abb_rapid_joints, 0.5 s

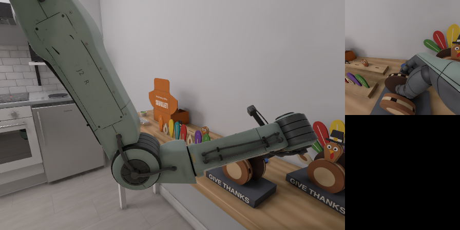R joints 45 16 90 51 -87 -11, 581 -209 121, 15 66 -74, 98 -22 0, 26, tips 19 34 149, 30 78 150, 8 79 150, -13 48 80. Torso joints 733. Base. Camera -39 -408 429, 71 64 -28, 67 -74 0
MoveAbsJ [45.3,16.2,90.0,51.2,-87.3,-11.2], vmax, fine, tool0;
g_MoveTo 26.1;
Set_thumb [19.0,33.5,149.0];
Set_index [30.4,78.3,149.8];
Set_middle [7.9,79.0,150.2];
Set_ring [-13.4,48.2,80.0];
Set_torso [732.9];
Set_base [0.0,0.0,0.0];

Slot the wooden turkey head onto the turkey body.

MoveAbsJ [41.8,18.3,99.6,46.7,-92.5,-2.9], vmax, fine, tool0;
g_MoveTo 25.9;
Set_thumb [19.0,33.3,149.0];
Set_index [30.4,78.1,149.8];
Set_middle [7.8,79.1,150.2];
Set_ring [-13.4,48.7,80.3];
